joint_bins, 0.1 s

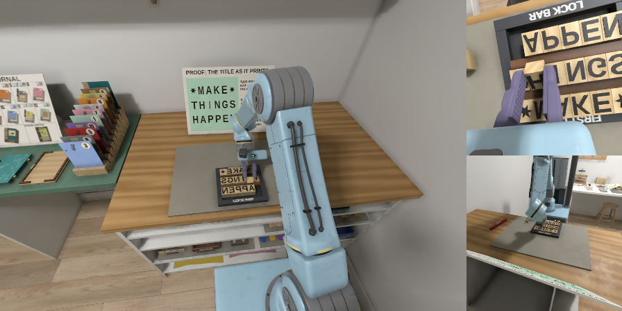R joints -8 41 0 101 -24 98 -25, 450 74 56, -68 1 -73, 1 100 1, 23. Torso joints 432. Camera 20 175 620, 68 -8 -72, -12 -99 0

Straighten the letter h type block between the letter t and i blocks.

127 123 127 133 132 117 132 0 128
